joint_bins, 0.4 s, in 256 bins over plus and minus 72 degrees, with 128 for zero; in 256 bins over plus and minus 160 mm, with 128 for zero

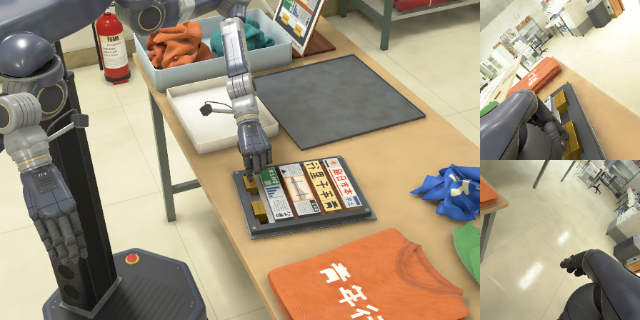R joints 106 69 -53 128 66 -104 37, 301 -439 266, 0 0 -100, 82 -57 0, 96, tips 15 -12 123, 21 106 124, 4 106 125, -13 107 122, -28 104 102. L joints 59 78 -125 108 47 -10 21, 428 88 45, 16 -23 -96, -56 78 -28, 0, tips 21 -44 80, 18 -46 124, 6 -43 75, -10 -40 66, -22 -39 60. Torso joints 555. Base. Camera 962 -1085 1063, -35 72 -60, 91 41 -4

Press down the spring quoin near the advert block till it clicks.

128 128 128 128 128 128 128 255 128 128 128 128 128 128 128 128 128 128 128 128 128 128 128 128 132 129 131 130 127 129 0 128 128 128 128 129 127 128 128 128 128 128 128 128 128 128 128 128 128 128
